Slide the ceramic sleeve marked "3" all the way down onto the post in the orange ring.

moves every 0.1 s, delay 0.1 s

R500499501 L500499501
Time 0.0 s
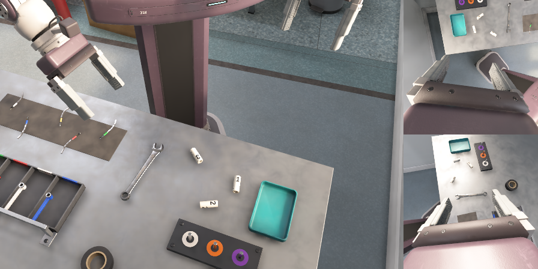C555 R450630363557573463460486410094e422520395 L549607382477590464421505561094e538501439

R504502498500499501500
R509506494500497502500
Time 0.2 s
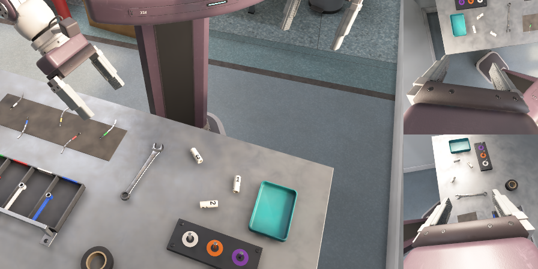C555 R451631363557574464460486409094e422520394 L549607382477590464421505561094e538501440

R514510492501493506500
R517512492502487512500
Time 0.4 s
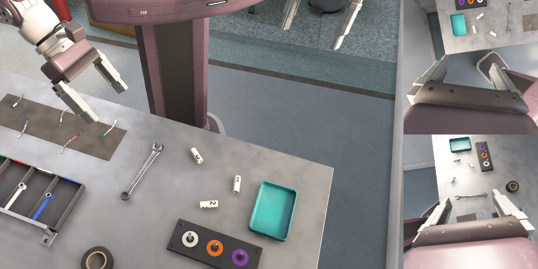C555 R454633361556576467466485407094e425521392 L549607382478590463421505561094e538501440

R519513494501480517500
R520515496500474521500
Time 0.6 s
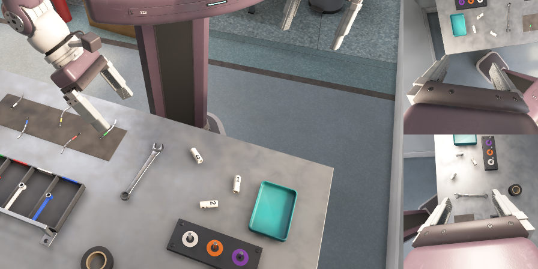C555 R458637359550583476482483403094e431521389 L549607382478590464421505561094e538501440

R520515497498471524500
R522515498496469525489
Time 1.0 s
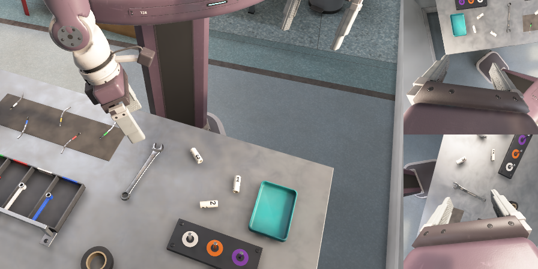C555 R467644358524596489534481408083e448522384 L549607382478590464421505561094e538501440

R523514501491469523500
R523514502490468522489
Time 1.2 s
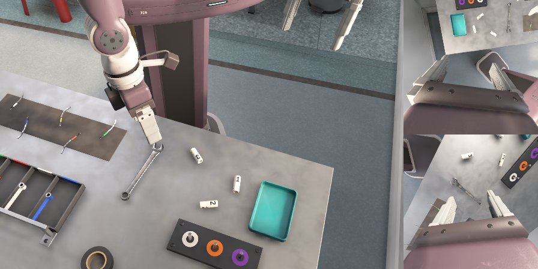C555 R472647358509599487558484420073e458524383 L549607382478590464421505561094e538501440

R523514503489467520500
R523514504488466518489
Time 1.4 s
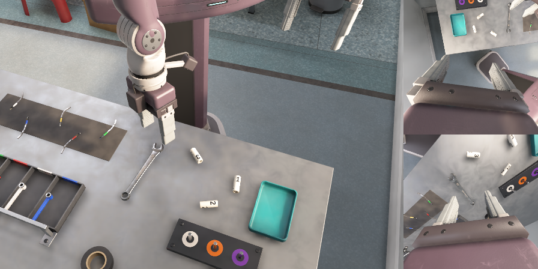C555 R477651358497598481578490439062e468527384 L550607382478590464421505561094e538501440

R523514505487465515500
R522515505486464512489
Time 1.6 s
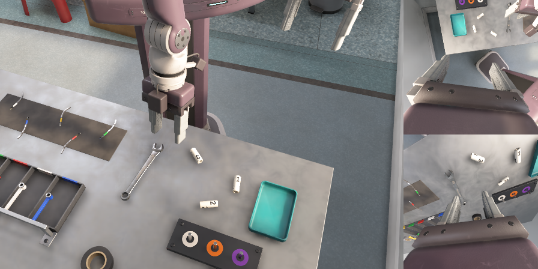C555 R482654359492595470593496462051e476532387 L550607382477590464421505561094e538501440

R520514505485464508500
R519514505484464503500
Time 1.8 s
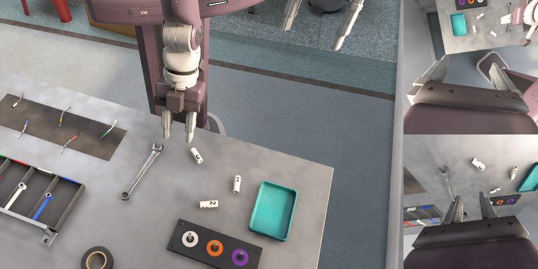C555 R487657359495591458599500489040e480537392 L550607382477590464421505561094e538501440

R517513505482464499500
R515512505482466496500
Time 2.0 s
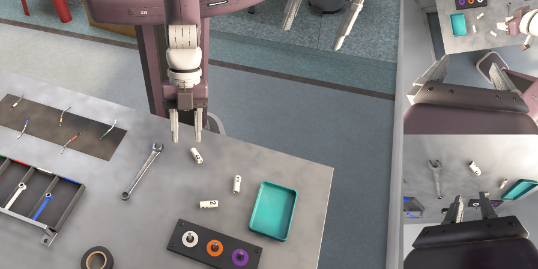C555 R491661360508584447599501517040e481543395 L550607382477590464421504561094e538501440

R512513506483472494500
R509516507486479493500 L499500500
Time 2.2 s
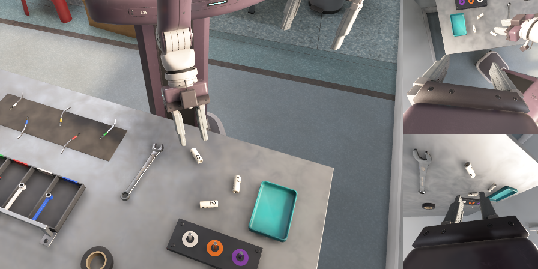C555 R494663361524576440592501538040e481550396 L550607382477590464421505561094e538501440

R505516507491487494500
R500515506496495497500
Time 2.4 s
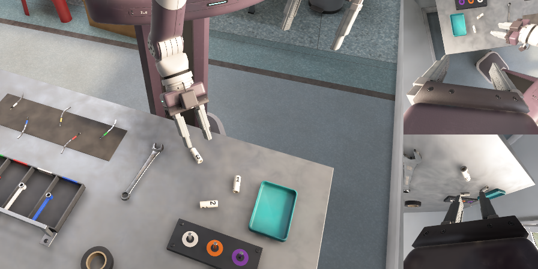C555 R496667362534570438588501548040e481558395 L550607382477590464421505561094e538501439

R497510504499499499500
R497504502
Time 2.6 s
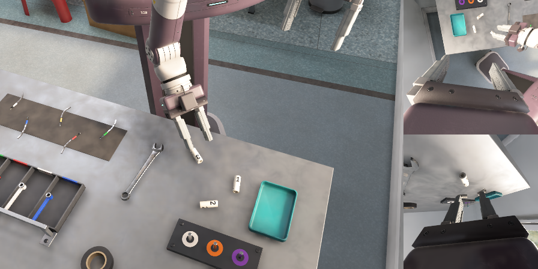C555 R496669363535569437587501549040e482561395 L550607382477590464421505561094e538501439

hold
R498501500
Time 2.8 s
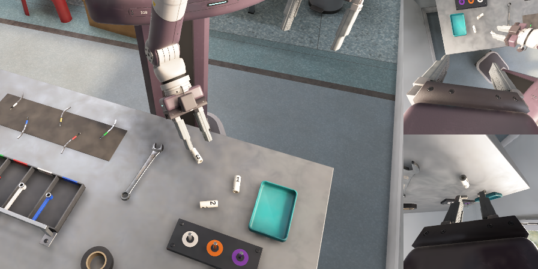C555 R496670363535569437587500549040e482561395 L550607382477590464421505561094e538501439

hold
hold
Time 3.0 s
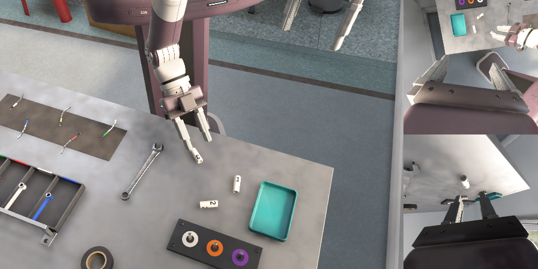C555 R496670363535569437587500549040e482562395 L550607382477590464421505561094e538501439

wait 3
R499498501
R498498501
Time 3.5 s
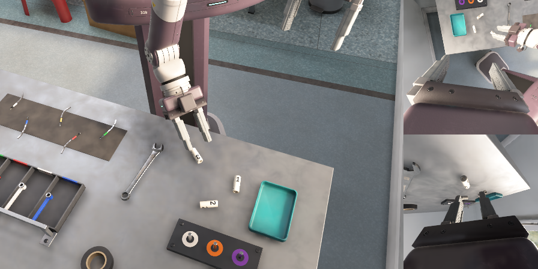C555 R496670363535570437587500549040e482561395 L550607382477590464421505561094e538501439

hold
hold
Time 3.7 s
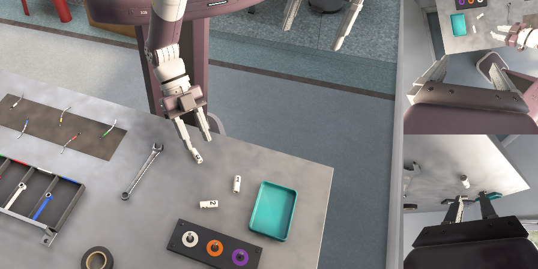C555 R495670363535570437587500549040e482561395 L550607382477590464421505561094e538501439

R499500500
R499502500
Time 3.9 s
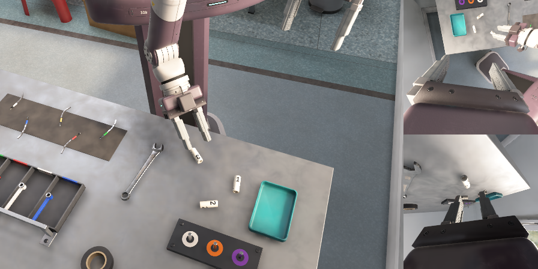C555 R495670363535570437587500549040e482561395 L550607382477590464421505561094e538501439

R498505499
R497510498
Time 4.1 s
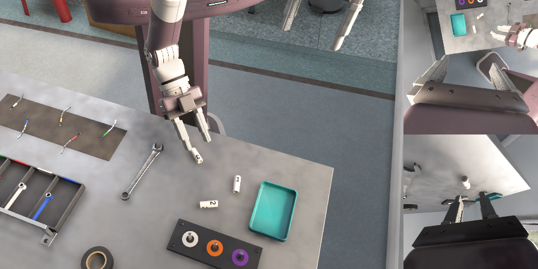C555 R495671363535569437587500549040e482563394 L550607382477590464421505561094e538501439

R496513497
R498513497500499500500
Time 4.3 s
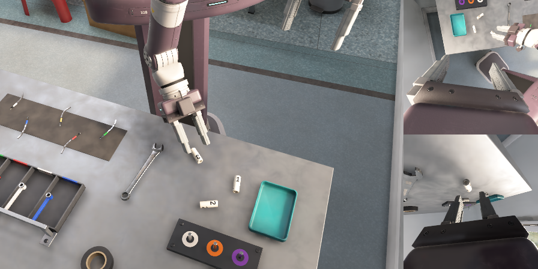C555 R495674362535570437587500549040e481566393 L550607382477590464421505561094e538501439

R499512498
R499510500
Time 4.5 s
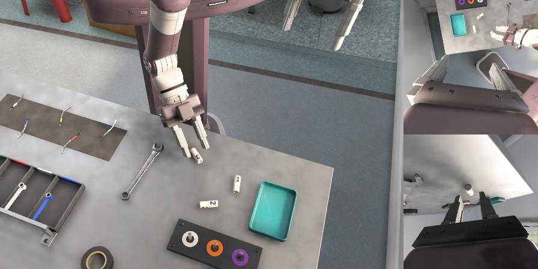C555 R495677361535570438587500550040e481569392 L550607382477590464421505561094e538501439

R499507501
hold
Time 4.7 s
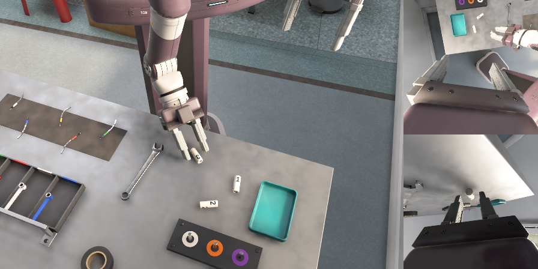C555 R495679362535570438587500550040e481570392 L550607382477590464421505561094e538501439

hold
R500499500500500501460
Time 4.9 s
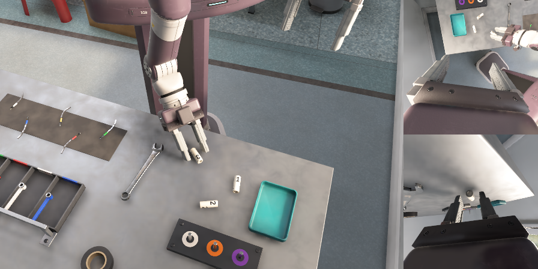C555 R494679362535570438587500550040e481571392 L550607382477590464421505561094e538501439

hold
hold
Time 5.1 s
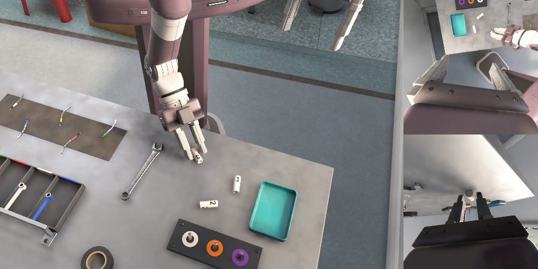C555 R495679361535570438587501550014e482570392 L550607382477590464421505561094e538501439

hold
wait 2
R499491500501501499500
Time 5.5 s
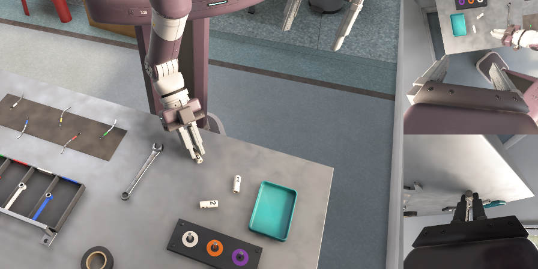C555 R495679361535570438587501550014e482570392 L550607382477590464421505561094e538501439

R500482497502503497500
R501477492504510492500
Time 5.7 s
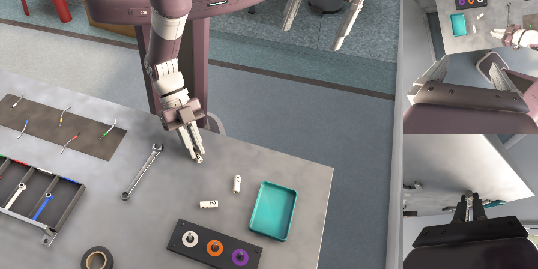C555 R495676361535570438587500549014e481566392 L550607382477590464421504561094e538501439

R502477487508519486500
R503479484511527479500
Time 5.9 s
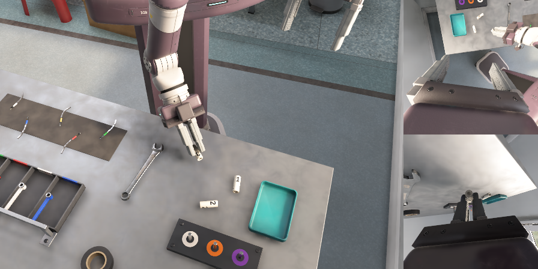C555 R495671359534570437591491540014e479561391 L550607382477590464421505561094e538501439

R503483482513533474500
R503486482514535472500
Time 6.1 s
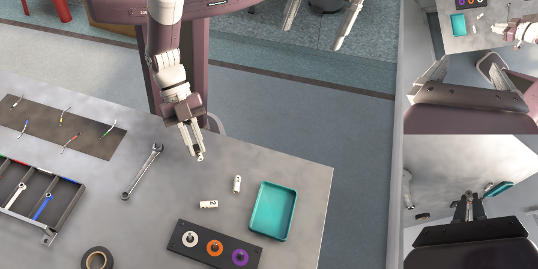C555 R496667355532570436595472517014e478557391 L550607382477590464421505561094e538501439

R503488481514537471500e493489500
R504489480514537471500e494491500
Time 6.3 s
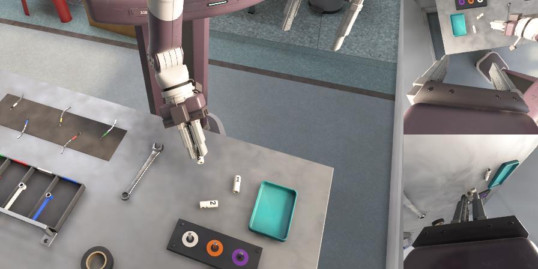C555 R496665351529570435587452487014e477555391 L550607382477590464421505561094e538501439

R503491480513537471500e495493498
R503492479512537470500e496496498 Le499500501
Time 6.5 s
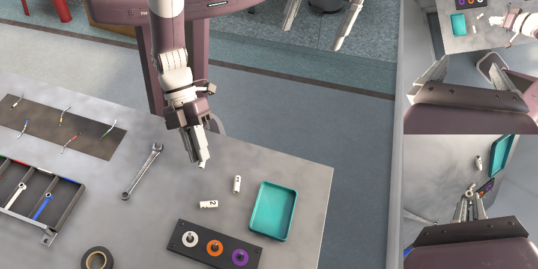C555 R497663347526571435567438460014e476553391 L550607382477590464421505561094e538501440

R504492478511537470500
R504493477511537470500
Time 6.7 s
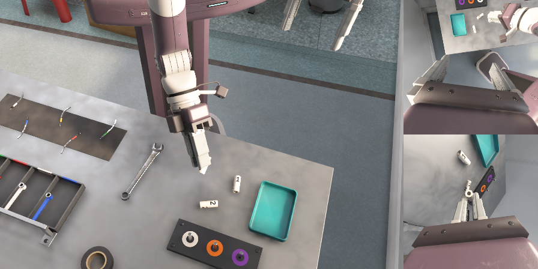C555 R498661342524571434537430439014e475553390 L550607382477590464421505561094e538501440

R504495478511537470500
R504497478510537469500
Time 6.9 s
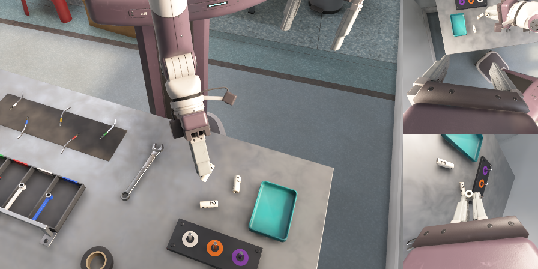C555 R499660336521571433502431427014e474553389 L550607382477590464421505561094e538501440

R504497478509537470500
R504497479508538469500
